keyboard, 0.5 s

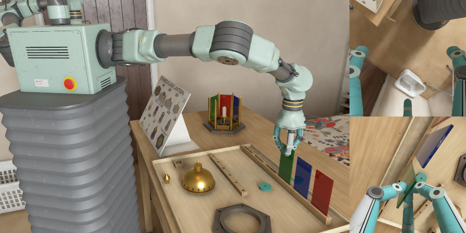R 353 448 821, 0 100 0, -96 0 -28, 1, tips 0 -11 146, 7 4 145, -5 4 146. L -463 167 1378, 0 100 0, -3 0 -100, 142, tips 0 82 147, 71 -41 147, -71 -41 147. Base. Camera 1371, -1 35 93, 100 4 0

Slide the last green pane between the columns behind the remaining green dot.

R> a9 r25 w82 e10 l1 x1
